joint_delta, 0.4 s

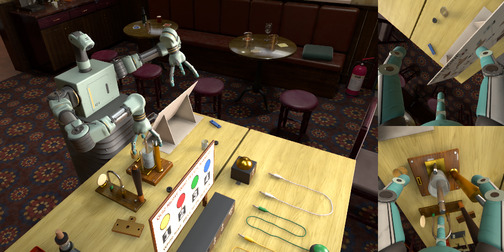R joints 91 30 -80 109 -134 123 -103, 476 -108 183, 9 0 -100, 75 -65 7, 132, tips 0 -75 147, 64 37 147, -64 37 147. L joints 111 54 -73 112 -139 142 -112, 463 301 362, 32 6 -94, -38 -90 -19, 142, tips 0 82 147, 71 -41 147, -71 -41 147. Torso joints 318. Base. Camera 1232 -928 1085, -42 69 -59, 87 50 -3

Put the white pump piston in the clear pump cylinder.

R548599516567524527506501t500500500i500500500m500501500 L501498500501500502502500 B500500501
